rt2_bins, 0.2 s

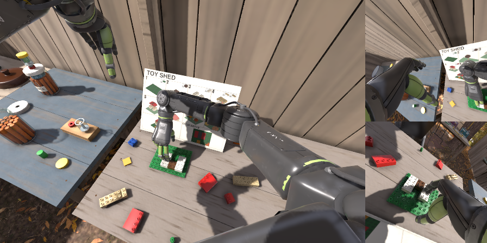R 458 -58 43, -4 -10 -99, -84 55 -2, 77, tips 15 0 124, 25 93 126, 7 93 125, -9 40 66, -21 39 60. L 528 58 431, 0 0 -100, -100 0 0, 96, tips 15 12 123, 21 -106 124, 4 -106 125, -13 -107 122, -28 -104 102. Base. Camera 96 -18 654, 62 -17 -77, -26 -96 0

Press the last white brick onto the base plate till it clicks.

0 128 131 146 128 128 128 56 128 128 128 128 128 128 128 128 128 128 128 128 128 128 128 128 127 128 128 128 128 0 128 128 128 128 128 128 128 128 128 128 128 128 128 128 128 128 128 128
